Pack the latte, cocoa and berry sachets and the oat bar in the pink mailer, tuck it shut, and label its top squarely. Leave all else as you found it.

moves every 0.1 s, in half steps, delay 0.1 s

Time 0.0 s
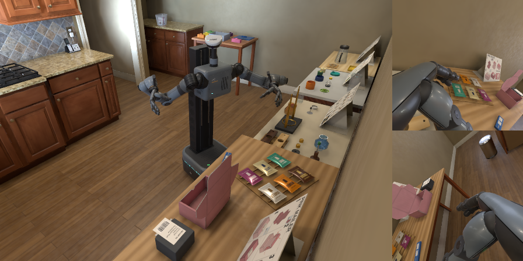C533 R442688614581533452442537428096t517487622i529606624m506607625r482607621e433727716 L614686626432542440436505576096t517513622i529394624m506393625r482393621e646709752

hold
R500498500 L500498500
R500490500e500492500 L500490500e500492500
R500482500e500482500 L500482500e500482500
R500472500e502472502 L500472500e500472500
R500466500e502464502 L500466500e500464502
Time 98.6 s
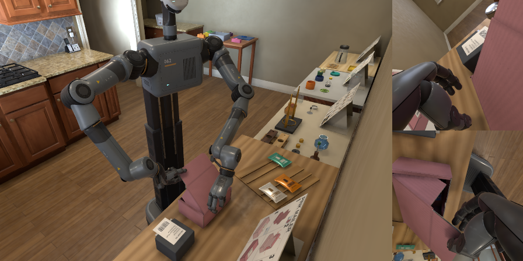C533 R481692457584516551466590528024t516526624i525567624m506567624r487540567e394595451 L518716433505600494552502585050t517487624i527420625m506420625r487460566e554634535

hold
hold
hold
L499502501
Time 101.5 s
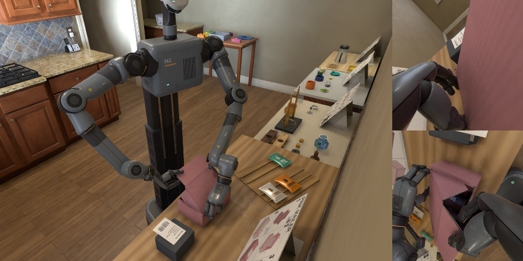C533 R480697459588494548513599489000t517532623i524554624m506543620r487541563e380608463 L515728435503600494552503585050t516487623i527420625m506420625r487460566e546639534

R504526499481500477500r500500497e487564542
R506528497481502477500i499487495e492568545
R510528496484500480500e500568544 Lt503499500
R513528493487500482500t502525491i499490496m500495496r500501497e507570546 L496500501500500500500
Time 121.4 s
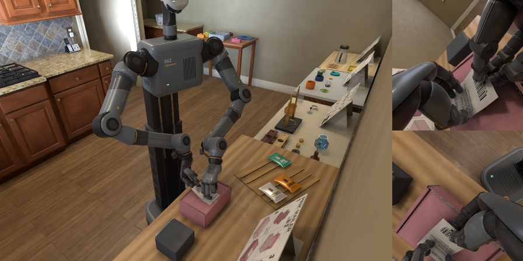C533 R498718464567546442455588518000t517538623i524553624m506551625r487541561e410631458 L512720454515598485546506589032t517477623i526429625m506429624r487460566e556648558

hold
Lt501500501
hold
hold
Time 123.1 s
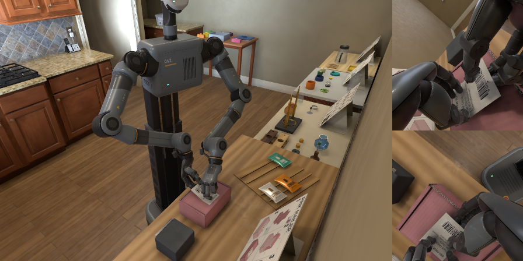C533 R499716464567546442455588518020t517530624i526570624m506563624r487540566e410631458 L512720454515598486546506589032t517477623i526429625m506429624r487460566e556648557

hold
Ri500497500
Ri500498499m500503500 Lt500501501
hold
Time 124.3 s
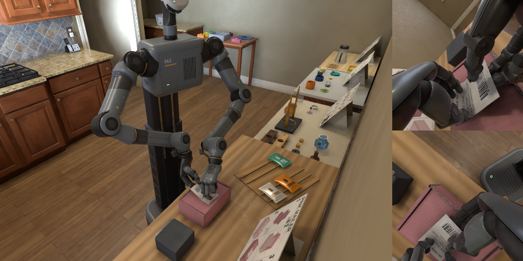C533 R497716465567547442455587518018t517530624i525564625m506565625r487540566e409630458 L512720454515598486546506589032t518477624i526429625m506429624r487460566e556648557

R478488515m500499500 Lt499502500
R478486517m500498500 Lt499501500
R478486517i500501500
R481486515
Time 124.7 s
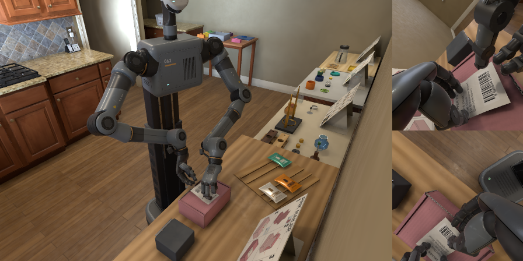C533 R492713469567546442455588518018t517530624i525564625m506565625r487540566e405629459 L512720454515598486546506589033t517478623i526429625m506429624r487460566e556648557

R488490508 Lt499500501
hold
hold
hold
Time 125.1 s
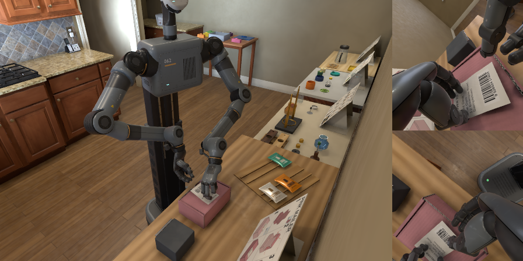C533 R489711471567546442455588518018t517530624i525564625m506564625r487540566e403628459 L512720454515598486546506589032t516478624i526429625m506429624r487460566e556648557

L503504500501498499500
hold
L503504497501494499500t500501500
L504504499500490500500
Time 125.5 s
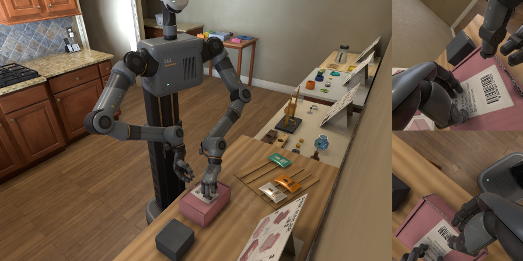C533 R489711471567546442455588518018t517530624i525564625m506564625r487540566e403628459 L512720454515598487545505589032t516477624i526429625m506429624r487460566e556648557

L504504499500490500500
L504504499500490500500
L504504499499490499500
L503504500499490499500
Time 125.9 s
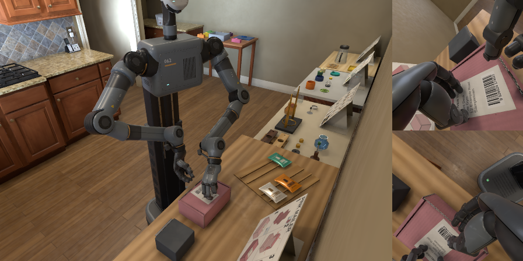C533 R489711471567546442455588518018t517530624i525564625m506564625r487540566e403628459 L512720454516598488539505592032t517477624i526429625m506429624r487460566e554649558

L503504500
Lt500501500
hold
hold
R496496493 L503498500
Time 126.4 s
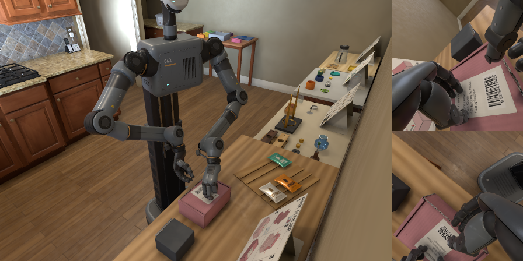C533 R489711471567546442455588518018t517530624i525564625m506564625r487540566e403628459 L512720454518598488535505594032t517477624i526429625m506429624r487460566e552651559

R488488484 L501494499500502500500
R477478469 L503486486499510501500
R466468458 L504486478499518501500
R460462450 L505498476499518501500t500499500
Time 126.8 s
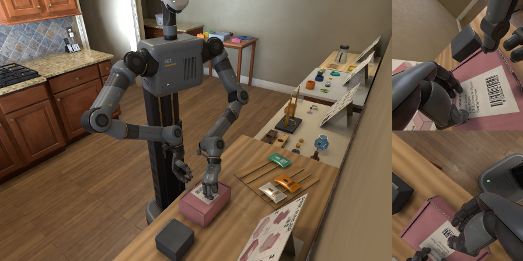C533 R487709467567546442455588518018t517530624i525564625m506564625r487540566e400624458 L513719453517598488537505593032t517478624i526429625m506429624r487460566e554649558

R457460447 L505512482499514501500
R460460447 L502514490499508501500
R462464453 L500510497
R472472466 L501508501
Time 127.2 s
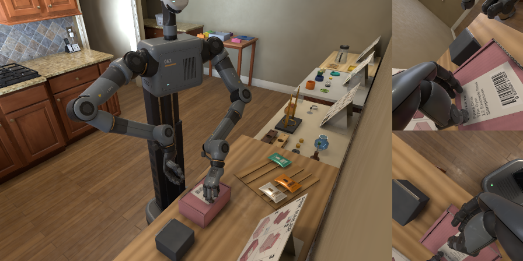C533 R478701456567546442455587518018t517530624i525564625m506564625r487540566e390611457 L514720449515598485547506588032t517478624i526429625m506429624r487460566e555646553

R484482477 L501506501
L500496503t501500500
L495486507500500500500
R500500500 L478484523497500497500
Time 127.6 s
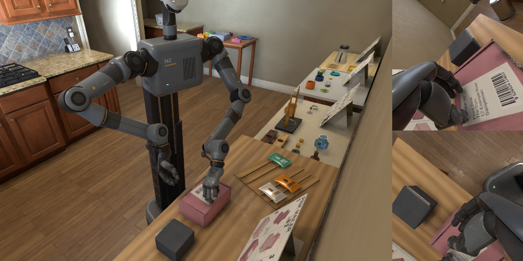C533 R474696451567546442455588518018t517530624i525564625m506564625r487540566e386604458 L513720449515598485547506588032t516477624i526429625m506429624r487460566e556646553

L460492539495500494500e492518532
L459502541495500494500
L468510530497500494500
L482516516
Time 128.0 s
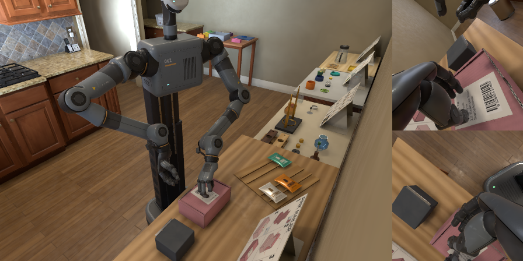C533 R474696451567546442455588518018t517530624i525564625m506564625r487540566e386603458 L507718455518597482547507588032t517478624i526429625m506429624r487460566e554649559

L494516505499500499500
L501510499
hold
L501498501
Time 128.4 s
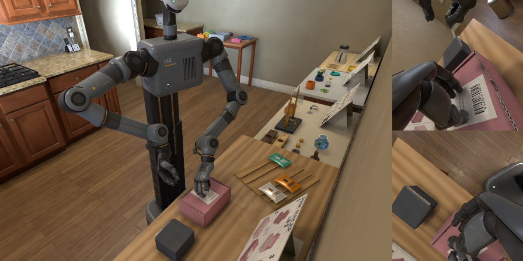C533 R474696451567546442455588518018t517530624i525564625m506564625r487540566e386603458 L505720457519596481548507588033t516478624i526429625m506429624r487460566e552651561

L497490503
L482484516496500496500
L468488533493500493500
L466502534493500493500
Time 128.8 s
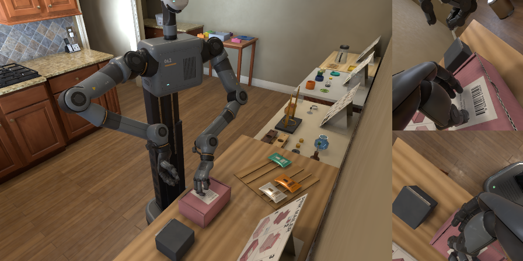C533 R474697451567546442455587518018t517530624i525564625m506564625r487540566e386604458 L503719459521596481548507588032t517478624i526429625m506429624r487460566e552652562

L475514523496500493500
L488516511
L497512503
L501508499
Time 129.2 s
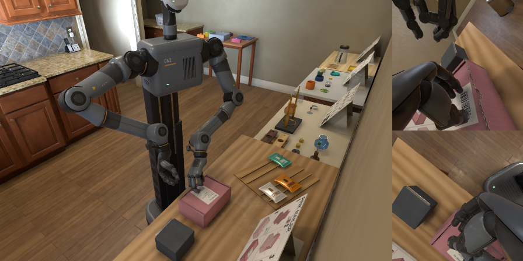C533 R474696451567546442455588518018t517530624i525564625m506564625r487540566e386603458 L498720464525594477548508587032t517478624i526429625m506429624r487460566e548655566

hold
L501504501
hold
hold
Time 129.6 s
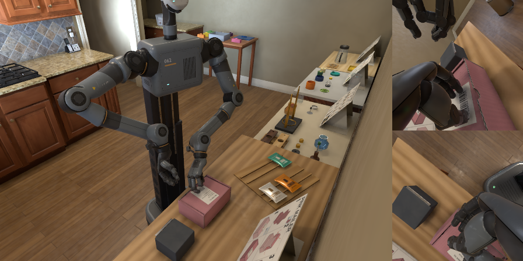C533 R474696451567546442455588518018t517530624i525564625m506564625r487540566e386604458 L498720464525594477548508587032t516478623i526429625m506429624r487460566e548655566

hold
Rt500495500i500505500m500505500 L501496499t501506500i501494500m500494500
Rt500489500i501510500m500511500 L501484499t501513500i501489500m500489500
Rt500484500i501515500m500516500 L501464501t501515500i501487500m500487500
Rt500483500i502516500m500517500 L503450506t500510500e527488500
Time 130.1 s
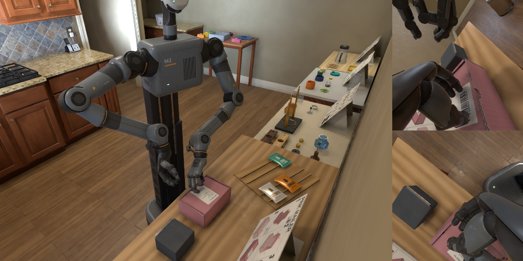C533 R474696451567546442455588518026t517526624i525569625m506568625r487540566e386604458 L498719463525594478548508587042t517482624i526424625m506424624r487460566e548655566

L510442520t500504500e538484511
L518440538e541482530
L529446555e545480549
L535452568e546476561
